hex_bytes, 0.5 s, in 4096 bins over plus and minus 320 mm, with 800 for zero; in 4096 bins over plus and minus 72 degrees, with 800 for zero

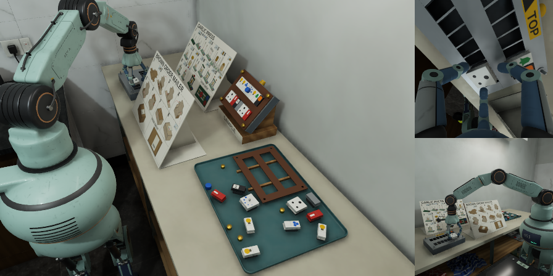R -356 726 1321, 0 100 -1, 84 0 -55, 61, tips 0 -39 146, 32 18 146, -34 19 146. Base. Camera 792, 0 64 77, 100 0 0

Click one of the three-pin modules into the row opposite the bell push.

7F37F87838008008009CA8008258007DF7EE7FF8247EF800800800800
